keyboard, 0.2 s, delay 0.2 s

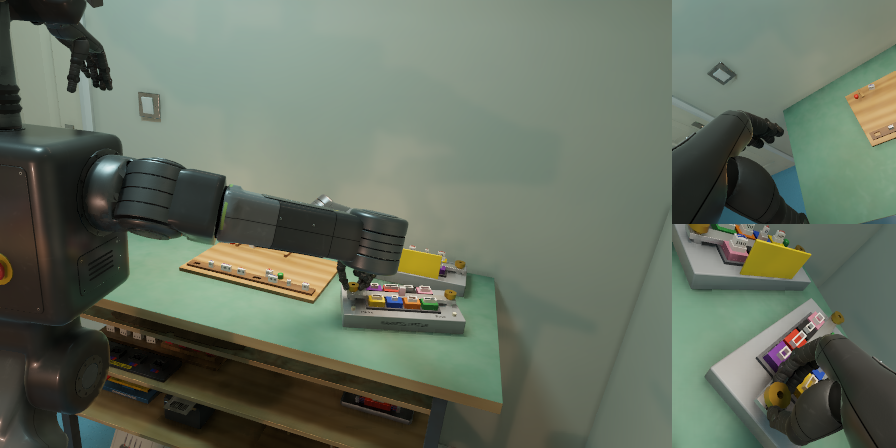R 87 518 1001, 0 100 1, 94 0 35, 20, tips 15 30 124, 23 66 125, 6 64 125, -10 43 56, -22 42 51. L -530 98 1026, 0 100 0, -14 0 -99, 96, tips 15 12 123, 21 -106 124, 4 -106 125, -13 -107 122, -28 -104 102. Base. Camera 598, 3 34 94, 100 -9 0

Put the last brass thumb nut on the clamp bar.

R> a1 w1 e23 x15
